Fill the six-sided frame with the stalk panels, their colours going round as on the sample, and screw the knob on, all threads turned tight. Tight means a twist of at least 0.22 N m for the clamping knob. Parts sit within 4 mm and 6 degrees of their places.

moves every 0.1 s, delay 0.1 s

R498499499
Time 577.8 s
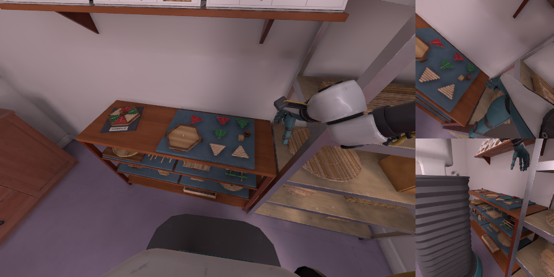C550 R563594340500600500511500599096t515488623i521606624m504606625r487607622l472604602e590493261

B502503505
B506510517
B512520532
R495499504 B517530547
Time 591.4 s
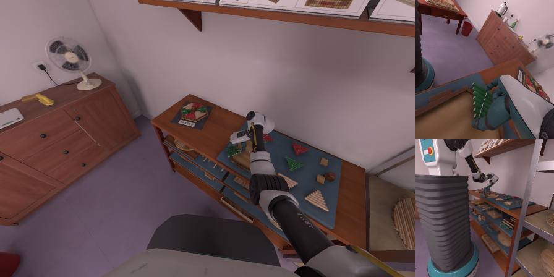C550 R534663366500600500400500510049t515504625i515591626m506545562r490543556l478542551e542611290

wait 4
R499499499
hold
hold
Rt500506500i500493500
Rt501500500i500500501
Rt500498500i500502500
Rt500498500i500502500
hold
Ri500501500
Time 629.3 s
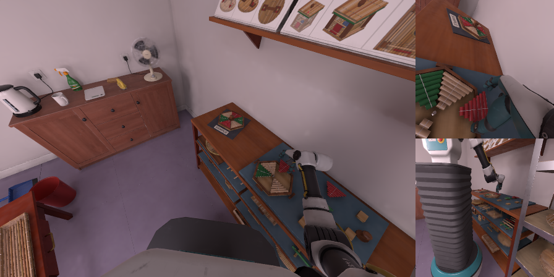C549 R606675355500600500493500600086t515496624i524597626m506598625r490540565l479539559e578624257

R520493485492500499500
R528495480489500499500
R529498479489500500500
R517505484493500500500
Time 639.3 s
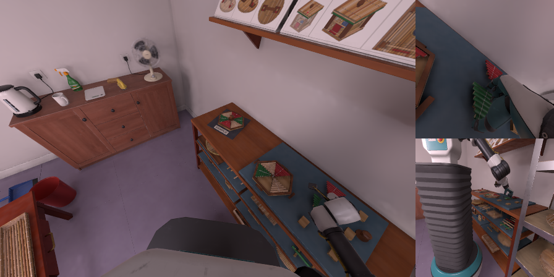C549 R631681301500600500584500555051t516502624i515591625m506544574r490540566l478539560e592615210

Rt500514501i501486501
R498491502500501500500i501486500m500500497r500500497
R497477503500503500500i500486500m500500497r500500497l501501497
R490471511500511500500m500500497
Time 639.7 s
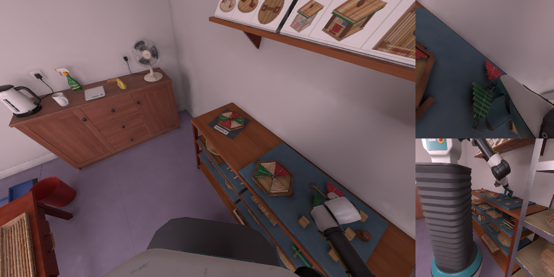C549 R630679301500600500584500554049t515503625i516590626m506544571r490540562l479539557e593615210

R480478524500524500500m500500497r500500497
R470488536500535500500t501514500m500500497r500500497l500500498
R463496543499540500500
R460499545499541500500m500500497r500501498l500500498
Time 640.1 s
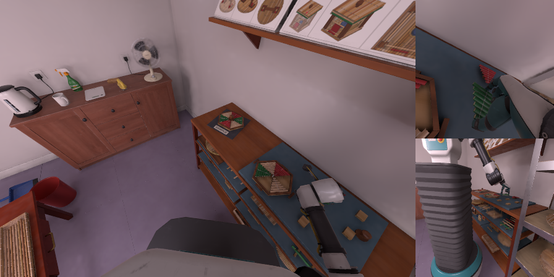C549 R623672311500600501598500522049t515503625i515590626m506544567r491540559l479540553e583625222

R460501545499542500500
R464500540499538500500
R471499532500530500500t500514500m500501498r499501499l500501499
R481498520500521500500
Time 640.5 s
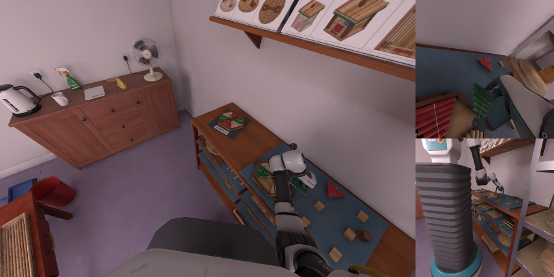C550 R609672326500600500595500468049t516503625i515590626m506544564r491541558l479540552e560631255

R491498509
Rr500501499l500501499
R498499499500500500500
hold
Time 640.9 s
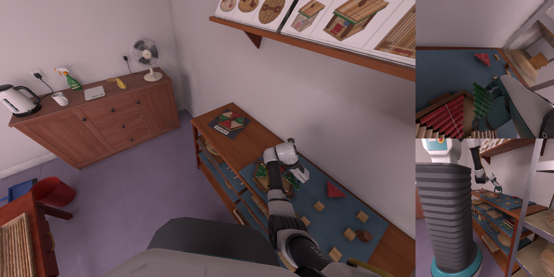C549 R605672330500600500590500455050t515503625i515590626m506545563r490542556l478541551e555628265

hold
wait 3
R500498498
hold
hold
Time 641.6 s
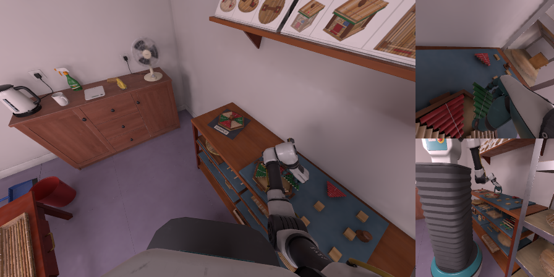C549 R605672330500600500589500455050t515503625i515590626m506545563r490542556l478542551e555628265

hold
R499506499
R500514498
R500518497500499500500
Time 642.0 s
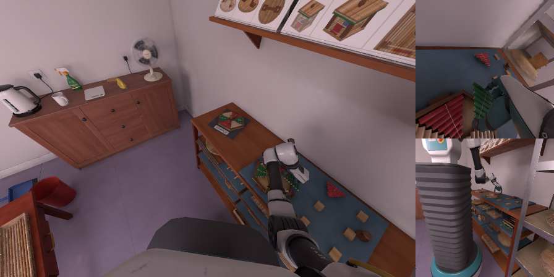C549 R605673330500600500589500455050t515503625i515590626m506545563r490542556l478542551e555628265

R500515497
R499508498
hold
R499499500
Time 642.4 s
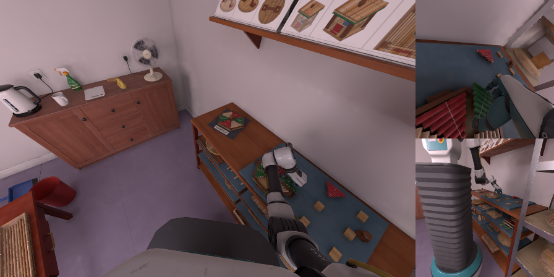C549 R606680329500600500590500456050t515503625i515590626m506545563r490542556l478542551e555629264

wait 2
Rt500510500i501490500r500501500
Rt500503500i500497500
Rt500499500i500501500r500499500
Rt500497500i500503500r500499500
Rt500497500i500503500
hold
Ri500503500m500499503r500499502l500499502
Rt500499500m500499506r500499503l500499503
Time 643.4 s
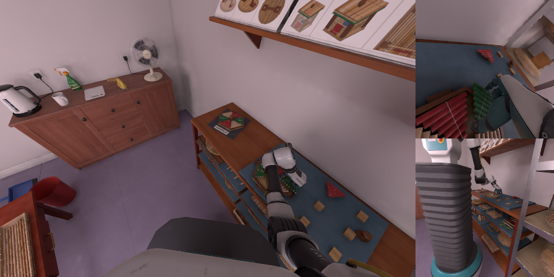C549 R606680329500600500590500456055t515499624i515593625m506545563r490542556l478542551e555629264

R498497500m500500507r500499507l501498506
R495494501502500504500m500500506l500500504
R491490503505501509500m500500505l500499502
R489490504506501510500m500499504r500500502l500500502
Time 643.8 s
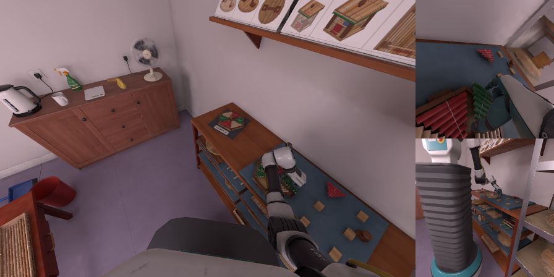C549 R605679330498600501590502456057t515498624i515596625m506544570r490540562l479540556e555629264

R488493505504500508500r500500502
R489496505502500505500r500500502
R490497505r500500502l500500502
R491498504
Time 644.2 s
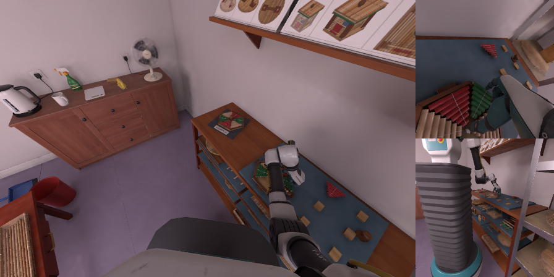C549 R600677332487599507589515456057t515498624i515596625m506543574r490540565l478540558e556629264

R492497503499500499500
R497486500496500492500l501499501
R501477498493500486500
R501481498495500488500
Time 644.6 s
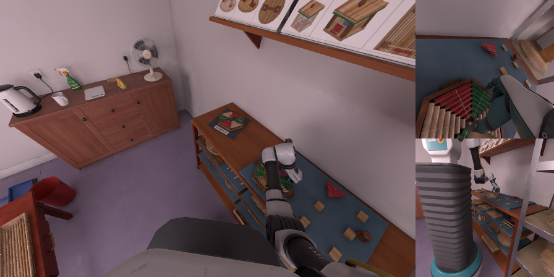C549 R598675333490599505589511456057t515498624i515596625m506543574r490540566l478539559e553629266

R499491499
hold
hold
hold
Rt500499500i501501500m500500501
